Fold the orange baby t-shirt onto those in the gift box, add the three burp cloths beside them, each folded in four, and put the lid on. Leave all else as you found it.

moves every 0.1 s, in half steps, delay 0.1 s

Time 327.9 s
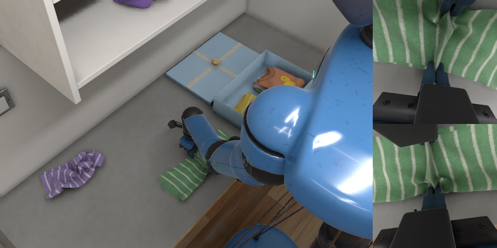C552 R529832452474594522564500577002e620750437 L510833469502600499436500423006e529735403

hold
hold
hold
hold
hold
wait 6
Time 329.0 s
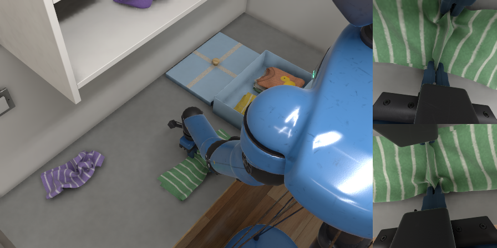C552 R529832452474594522564500577002e620750437 L510833469502600499436500423006e529735403

hold
hold
hold
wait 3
L500500500
hold
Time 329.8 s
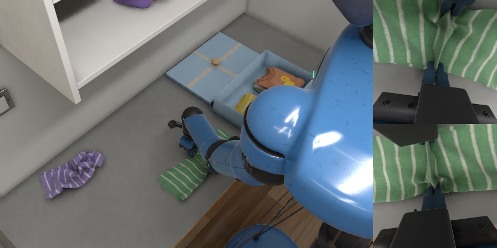C552 R529832452474594522564500577002e620750437 L510833469502600499436500423006e529735403

hold
hold
hold
hold
hold
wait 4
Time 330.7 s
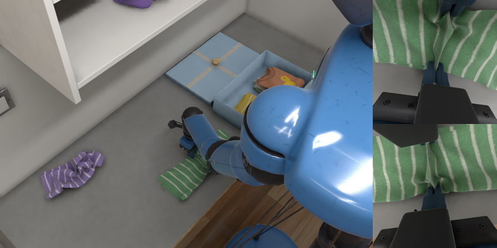C552 R529832452474594522564500577002e620750437 L510833469502600499436500423006e529735403

hold
hold
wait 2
R500490500500500498500 L498488500
R500478500 L498474500
R500466500498500498500 L496462501
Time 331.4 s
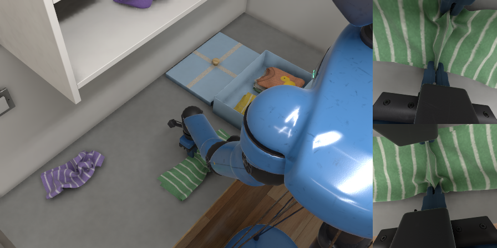C552 R529829452475594522564500577002e620750437 L510830469502600499436500423006e530736401

R502458500 L496452501
R500448502500498500500 L494444501502498502500
R499442504500496500500 L492438501502496502500
R499438504500496500500 L492436501500494502500
R499436504500494498500 L492436503500492502500
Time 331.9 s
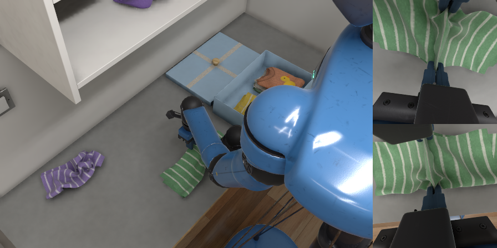C552 R529817453474595520563500578002e623750437 L509817469501600501437501422006e531740395

R499436508500488498500 L490438502500488500500
R500436512500482498500 L486436501500484500500
R501440514500478498500 L488438500498478500500
R501444516500476498500 L489442498500476500500
R503446518500474498500 L489446496500474500500
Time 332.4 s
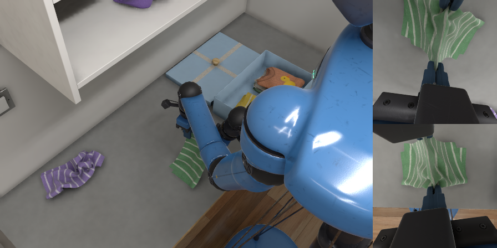C552 R529798456473595515548500588002e624750436 L505798469500600501452501412005e531741393

R503450518502474500500 L491450494502472502500
R502456520502472502500 L491454496503470504500
R502460522504470501500 L491458496503468504500
R502462524504470501500 L493462497505468503500
R502464524504470501500 L498466498505470503500
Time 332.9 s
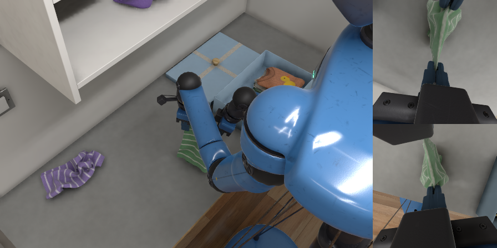C552 R530786462468594509522498598002e623750434 L503786468497600504478503402005e531741392

R503466526506470501500 L500468500505470503500
R501468528508472501500 L500468502505470503500
R501470530508472501500 L502470502505472503500
R501472530506470501500 L502472502507472503500
R501474530506470501500 L505474503507470503500
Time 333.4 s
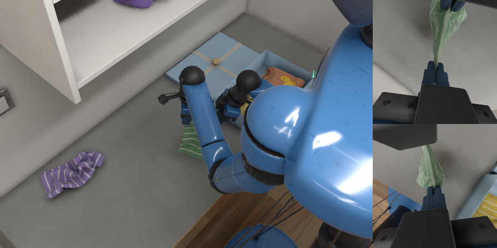C552 R530778469465594506497492600002e620750434 L503778468493599507503507400005e531742391

R501474530508472499500 L505474503507470503500
R501476530508472499500 L505474503507472503500
R500476533508472501500 L505476503509472504500
R500474533508472501500 L507476505509472504500
R500472533510472500500 L507474505509472502500
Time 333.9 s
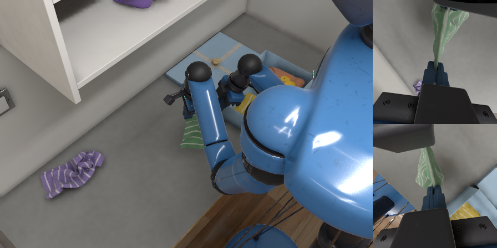C552 R530770479464593502467485593002e612750438 L505770469486598512533516407005e533742391

R500474533510474500500 L507472507509472502500
R500474533510474500500 L510474508511474502500
R500474535512474500500 L512474510511474504500
R501472536514474501500 L512474512513474504500
R501474536516476501500 L515474516513474504500
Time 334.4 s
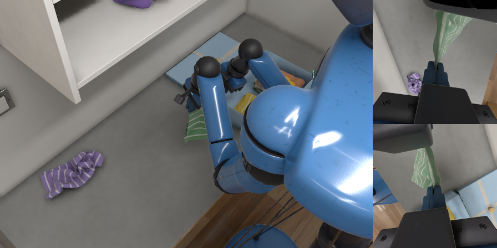C552 R530763488462593503445475580002e606750443 L508763472480596518555526420005e535742392

R499474537516476501500 L517474517513474504500
R498476535514476501500 L515474517513474502500
R500480531514478501500 L513478516513478502500
R498484525512484500500 L512484512511484502500
R499486518508490501500 L510488508509488502500
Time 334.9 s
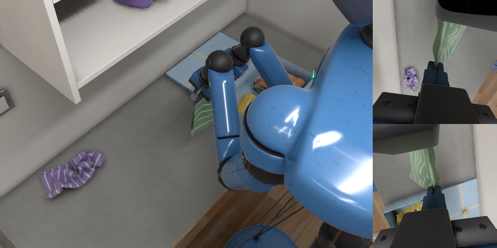C552 R530757496460591508431465563002e602749447 L511757476473594523569535436005e537741393

R499492508504494501500 L505492503
hold
L500500498500500500500
hold
L500500500
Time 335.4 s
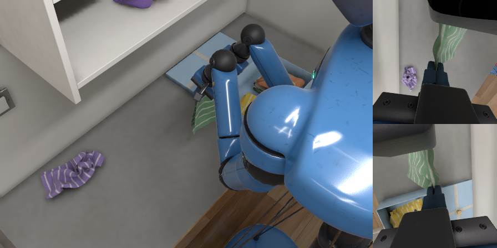C552 R530756498460591509429463560002e601749448 L512756477471593525571538440005e538741394

hold
hold
B500499500
B500494500
B500485500
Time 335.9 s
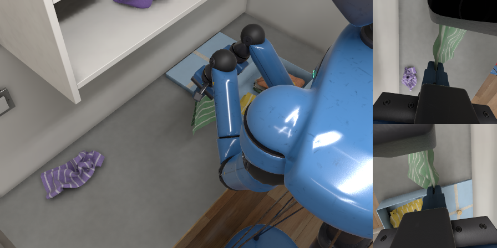C552 R530756498460591509429463560002e602749449 L513756477471593525571538440003e539741394

B500476500
R508502509500500500500 B500468500
B500461500
R505500505 B500455500
B500452500
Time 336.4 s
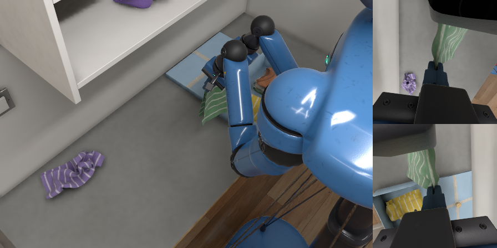C552 R541756511460591509429463560002e610749459 L523756490471593525571538440003e548741405

B500449500
B500448500
B500448501
B500450501
B500454500
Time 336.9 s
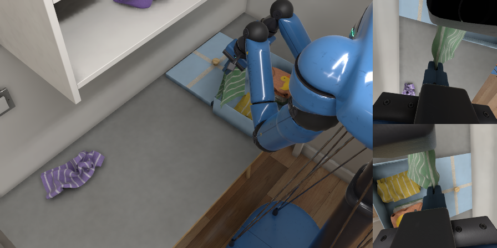C552 R560756535460591509429463560002e632749485 L543756513471593524571538440003e569741430

B500460500
B500466500
B500473500
B500482500
B500491500
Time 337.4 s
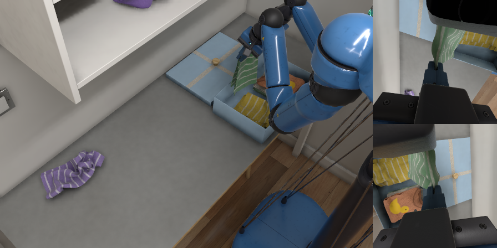C552 R572756548460591509429463560002e642749498 L554756527471593524571538440003e580741444

hold
hold
hold
hold
hold
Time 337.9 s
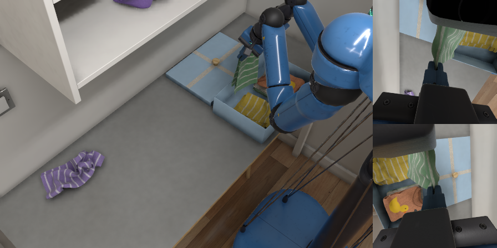C552 R571756548460591509429463560002e643749499 L554756527471593525571538440003e580741444

hold
hold
hold
hold
hold
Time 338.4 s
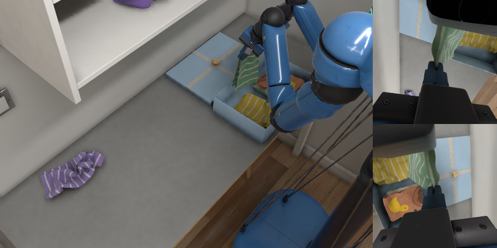C552 R572756548460591509429463560002e643749499 L554756527471593524571538440003e580741444

hold
hold
hold
hold
hold
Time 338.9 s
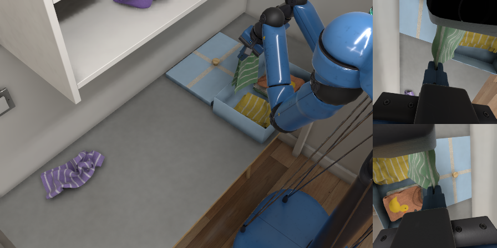C552 R572756548460591509429463560002e643749499 L554756527471593524571538440003e580741444

R505508495 L505508495
R511518492 L509518492498500498500
R513526492498500498500 L513526492
R513534492 L513532494498500498500
R509544496 L508542499
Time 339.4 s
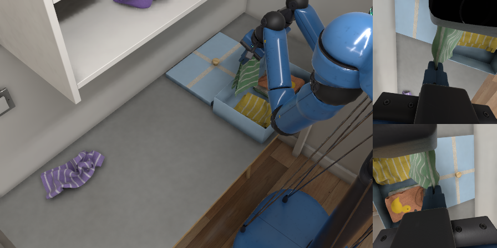C552 R574761547461592508429464560002e646749496 L556761526472593523571536440003e581742442

R505550503500500498500 L503550504499500496500
R499550506 L499550506499500496500
R496546509498500498500 L494546509
R486540515 L484540515
R476532523 L475532521
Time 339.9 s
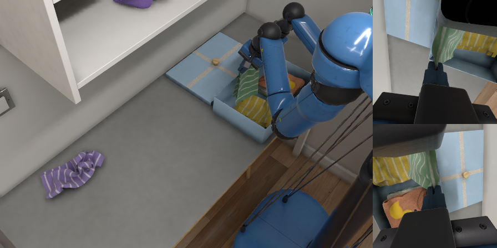C552 R573775549462592507428466561002e649750493 L555775528474594522572534439003e581743440

R468530526 L468528526
R467530529 L467528529
R468526526 L470528526
R475524521 L473524521
R481520516 L481518516
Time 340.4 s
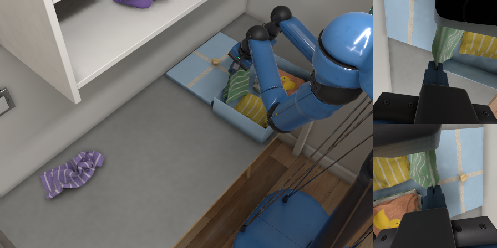C552 R565783556462592506428466561002e643749499 L547783535474594522572534439003e578741445

R488514510 L488514510
R495506505 L493506505
hold
R500498500
hold
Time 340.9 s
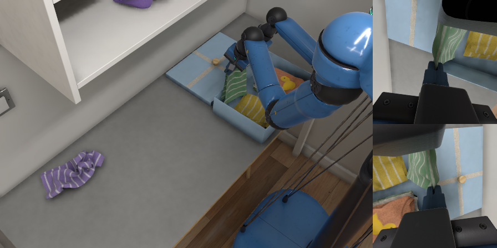C552 R563785557462592507428466561002e642749500 L545785536474594522572534439003e577740446

hold
R500500500
hold
hold
hold
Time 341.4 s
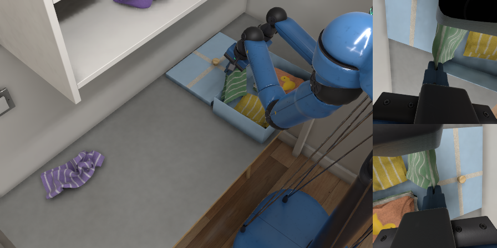C552 R563785557462592507428466561002e642749500 L545785536474594522572534439003e577740446

hold
R505506495 L505508495
R512512490 L512514490
R519514484502500498500 L519514484
R525512479 L525512479498498500500
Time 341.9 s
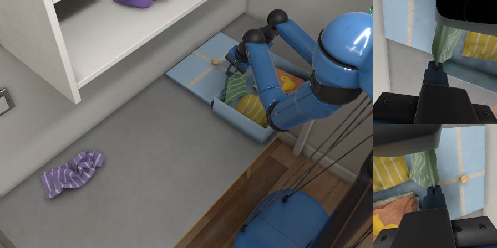C552 R565787556462592507428466560002e644749498 L547787535474594522572534439003e578741444

R532510474 L531510472
R535508471498500498500 L537508469500500498500
R537508469 L539508468499500496500
R539510466498500498500 L537510469497500496500
R537514469497500496500 L535512469495500497500
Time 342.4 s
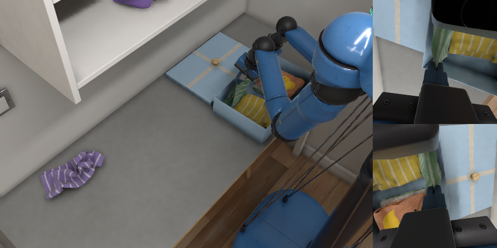C552 R575790548463593506428467561002e653750490 L557790526475595521573532439003e582745436

R537516469497500494500 L537516469495500497500
R535518469497500494500 L535516471497500494500
R535520471495500495500 L535520469497500494500
R533522471495500495500 L533522471495500495500
R533524471495500495500 L533526471495500495500
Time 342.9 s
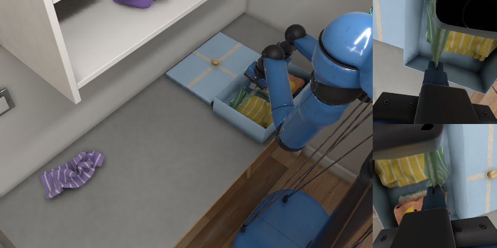C552 R584795539468595503426473562002e660750482 L567795518479596517574527438003e584747429

R532528474495500495500 L532528474495500495500
R530530476495500495500 L530530474495500495500
R530532476495500495500 L530532476495500493500
R528534477495500495500 L528534477495500493500
R526536477495500493500 L526536477495500493500
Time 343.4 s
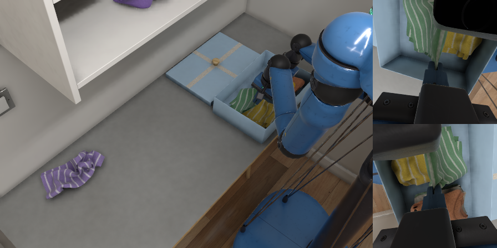C552 R592803533472596499425479563002e665749478 L574803512484598513575521437003e585748425

R525536479495500493500 L524538477495500493500
R525538479495500495500 L523538480495500495500
R523540482497500494500 L523538482497500494500
R521540482499500494500 L523540482497500494500
R519540484499500496500 L519542482497500496500
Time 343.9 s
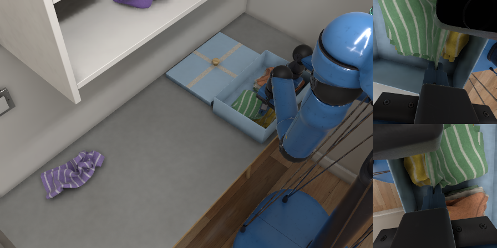C552 R599815527478597495424486564002e668748474 L582815506489599508576513437003e586749422

R516538487499500496500 L514538487498500498500
R511536492499500496500 L510534490497500496500
R505530495 L505528495
R502522498500500498500 L502522500
R502512500 L500512500500500498500
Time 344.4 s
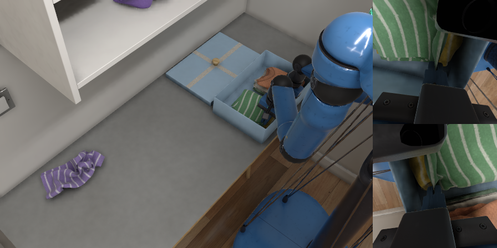C552 R602824525481598494424489564002e669748474 L584824504491599507576511436003e586749422

hold
hold
hold
hold
R500500500500500500522 L502500498500500502520
R500500498 L502502498
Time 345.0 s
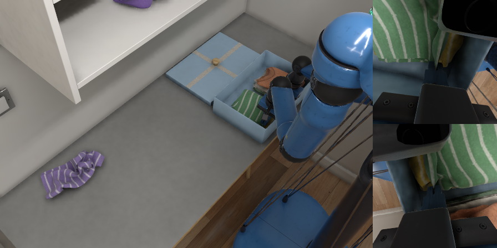C552 R602824525481598494424489564002e669748474 L584824504492599507576511436003e586749422

R502500498500500502500 L502502498500502502500
R504500497 L504500497
R504498497 L504498497
R502496498 L504496497
R502496498
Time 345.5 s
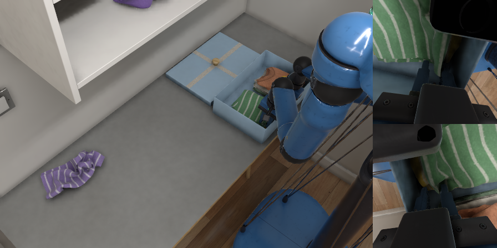C552 R602824524480598494424488564024e669748473 L585824503491599507576512436023e586749421

hold
hold
hold
R502484498 L502482498
R502466498 L504464497
R502450498498500498500 L502448498500498498500
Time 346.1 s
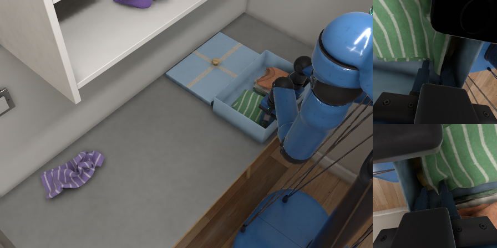C552 R603821524480598494424488564024e671747472 L585821503491599507576512436023e586749420

R502438498497500496500 L497438496499498496500
R494426503501500496500 L484428493497498496500
R488422510503500495500 L471422487498496498500
R484432515501500494500 L460432483500494498500
R484448513501500494500 L452446480500492498500
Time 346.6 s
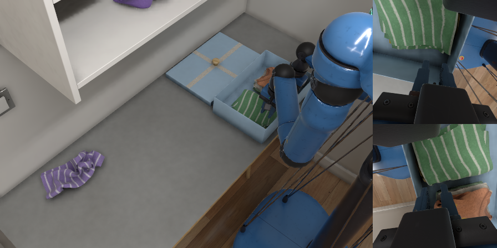C552 R601803525483598495424490564024e669748474 L581803501493600507578510438023e585750417

R483458515503502495500 L447456477500490500500
R484464515506502497500 L443462476500488502500
R484470513506500497500 L438466471502486502500
R486472515508500497500 L433470468502484502500
R484476515508500497500 L426474465503482504500
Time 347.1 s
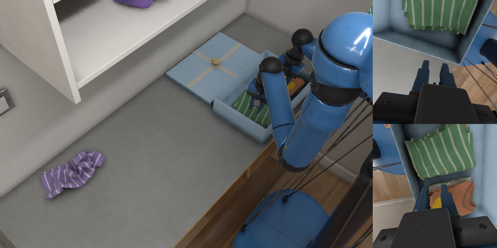C552 R597793529487599498424491564024e665749479 L567792494493599507583510446023e584750413

R484480515508500497500 L422478464505482505500
R484486515510502498500 L422484462507482505500
R486490513510502498500 L426488463505482503500
R490494510506500499500 L439494468505484503500
R494496509504500499500 L453498478505488503500
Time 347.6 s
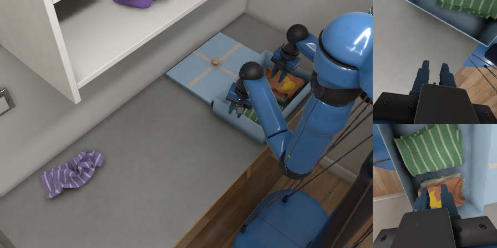C552 R593788533489599507424487564024e661750483 L545787483489599511592515463023e585750407

L475500488501492504500
hold
L500500500
R500500500 L500498500500500500500
hold
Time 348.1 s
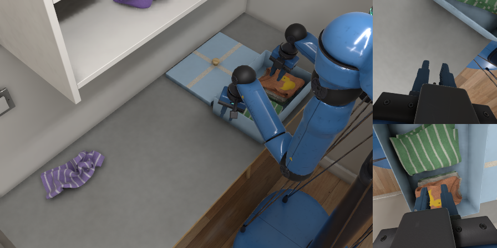C552 R592788534490599508424487564024e661750483 L541787481486598511593517467023e585750407

B500501500
B501506500
B502515500
R498500498502500500500 B503526500
B504536500
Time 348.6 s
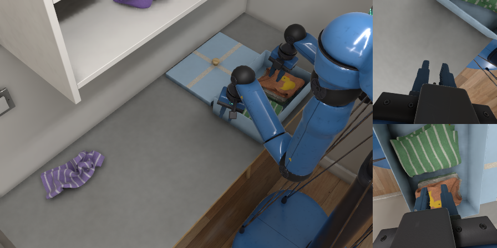C552 R591788533489599508424487564024e659750481 L539786480486598511593517467023e582750405

L492502491 B505545500
B505551500
B505556500
B506558500
B506557500
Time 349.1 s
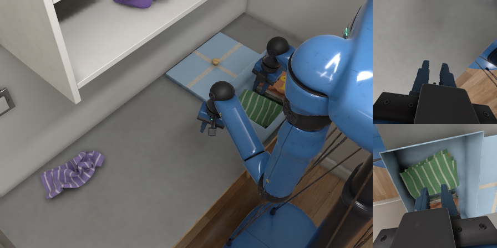C552 R570788512490599509424486564024e636750459 L518787459487598511593516467023e560750382

B506554500
B506551500
B505545500
B504537501
B503527501
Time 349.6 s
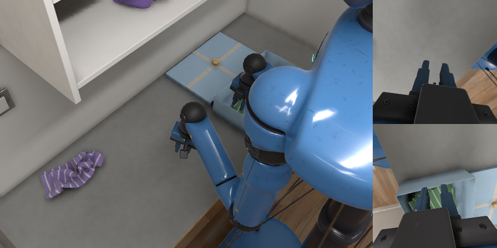C552 R551788494490599509424486564024e620750443 L499787441487598511593516467023e543750367

B502516500
B500506499
hold
hold
hold
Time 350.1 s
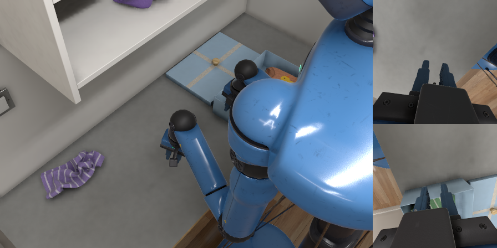C552 R546788488490599509424486564024e614750437 L494786435486598511593516467023e538750361

hold
hold
hold
hold
hold
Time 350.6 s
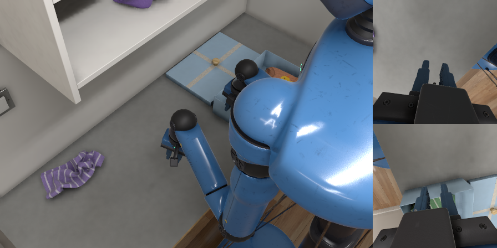C552 R545788488490599509424486564024e614750437 L493787435487598511593516467023e538750361

hold
R496496499496502503521 L492496503500492500533
R489492496492506503500 L482494503502484498500
R485490495487508506500 L474492505503478495500
R483488495485510509500 L471490507503472495500
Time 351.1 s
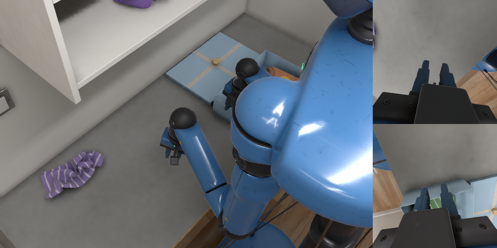C552 R544787488488599505426487566035e613750439 L491786436487599511596516475034e536750364

R481484495483512509500 L468488512503466495500
R480484493480514512500 L466486514503464495500
R480484493480514512500 L464484513503464495500
R479484494482514511500 L463484511503464495500
R478484492484514511500 L463486511503464495500
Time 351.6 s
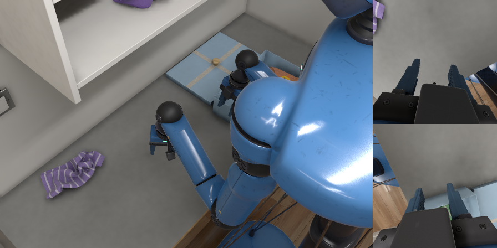C552 R539783486477597491436493576045e609750441 L482782439488599510599511508056e530749371

R478482492484514511500 L462486513505464495500
R479482494484514513500 L462488513503466495500
R479484494486514513500 L464488513503466495500
R479486494488514512500 L466486514503466495500
R479484494488516512500 L464486515504466497500
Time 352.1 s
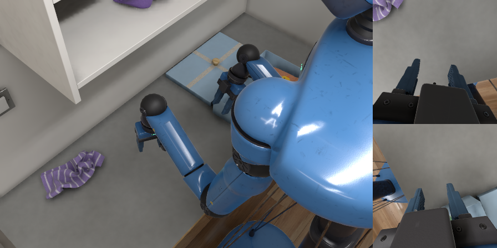C552 R533778484465592481448498585045e607750443 L471779443490599510591506541056e523747379

R480484493490516512500 L464486515504466497500
R480486491490514512500 L464488513504466497500
R478486492492514514500 L464488515504468497500
R479486494494514513500 L464488515504468497500
R481486495496514513500 L464488515502466498500
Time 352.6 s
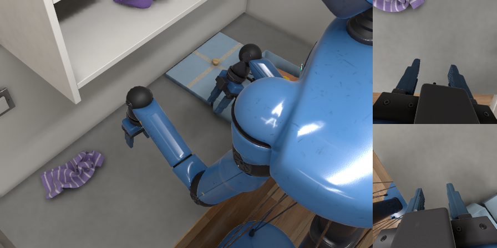C552 R527774482451585479460500592045e609750441 L461775447490599509574501568056e516744385

R481486495496516513500 L466488516502466498500
R480486493496516513500 L466488516504468497500
R480488493498516513500 L466488514504468497500
R480488493498516513500 L464488515502466498500
R480486493499516514500 L464488517502466498500
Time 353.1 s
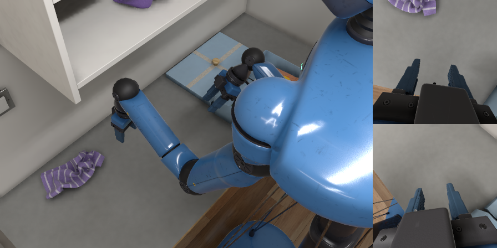C552 R521771481439578485475499597045e613750437 L452772451490599508548498587056e508739392

R480486493499516514500 L466488516502466498500
R480488493496518513500 L468488516501466496500
R480488493497518515500 L466488516501466496500
R481488495499518514500 L466490516501466496500
R480488493501518514500 L466490516501466496500
